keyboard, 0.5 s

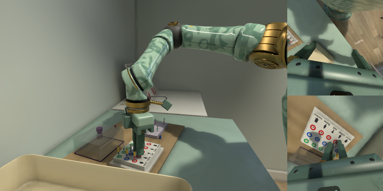R -16 276 464, 0 100 0, 40 0 -92, 17. L 273 16 189, 0 100 0, 40 0 -92, 110. Base. Camera 335, 0 24 97, 100 0 0

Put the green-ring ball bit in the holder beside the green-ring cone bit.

R> d5 r35 w33
